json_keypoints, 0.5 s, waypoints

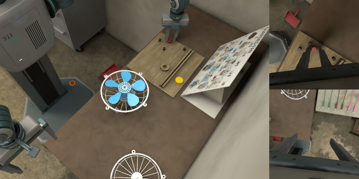R 508 -267 237, 0 0 -100, 0 -100 0, 128. L 482 591 31, 0 0 -100, 76 65 0, 32. Base. Camera 841 -210 952, -29 40 -87, 78 63 3
{"right": {"points": [508.2, -267.0, 357.3, 507.8, -193.2, 237.2, 507.9, -341.2, 237.5]}, "left": {"points": [482.3, 590.6, 151.2, 502.1, 607.6, 31.2, 462.7, 573.8, 31.1]}, "base": [0.0, 0.0, 0.000]}

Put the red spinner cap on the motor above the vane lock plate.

{"right": {"points": [507.8, -267.2, 357.4, 507.5, -193.4, 237.3, 507.6, -341.4, 237.5]}, "left": {"points": [482.1, 590.3, 145.8, 490.1, 596.9, 25.9, 474.9, 583.9, 25.8]}, "base": [0.1, 0.0, 0.000]}
